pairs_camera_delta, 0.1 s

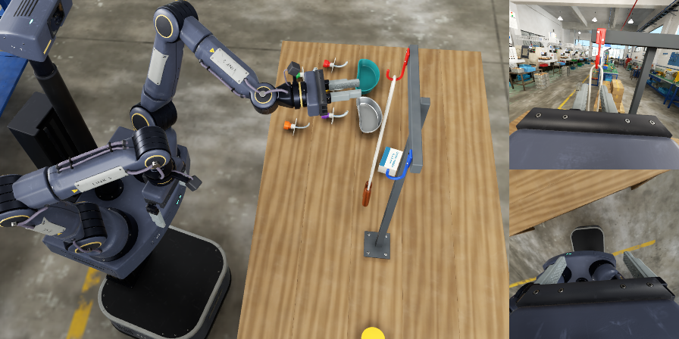R -197 77 1275, 5 55 84, -38 79 -49, 110. L 246 -198 1306, 99 -10 -10, 3 83 -55, 23. Camera 2384, -5 -55 -84

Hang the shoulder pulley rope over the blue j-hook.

R: position x=+0 y=+0 z=+0 | L: position x=+27 y=-11 z=-1 rotation rx=+0.3 ry=+0.3 rz=-0.1
